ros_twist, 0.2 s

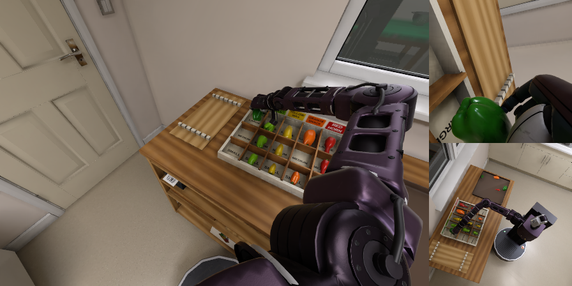R 503 -558 110, 25 -53 -81, 91 42 0, 26, tips 13 13 104, 13 67 105, 5 38 53, -8 35 47, -18 35 42. Base. Head -34 49. Camera 116 -47 582, 54 -37 -75, -56 -83 0

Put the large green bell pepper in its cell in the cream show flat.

twist: {linear: {x: 0.002, y: 0.000, z: -0.002}, angular: {x: 0.00, y: 0.00, z: 0.00}}
gripper: {position: 0.011}
thumb: {thumb_x: 0.000, thumb_y: 0.000, thumb_z: 0.000}
index: {index_x: 0.000, index_y: 0.000, index_z: 0.000}
middle: {middle_x: 0.000, middle_y: 0.000, middle_z: 0.000}
ring: {ring_x: 0.000, ring_y: 0.000, ring_z: 0.000}
little: {little_x: 0.000, little_y: 0.000, little_z: 0.000}
cmd_vel: {linear: {x: 0.004, y: 0.004}, angular: {z: 0.09}}
head: {pan: 0.00, tilt: 0.00}
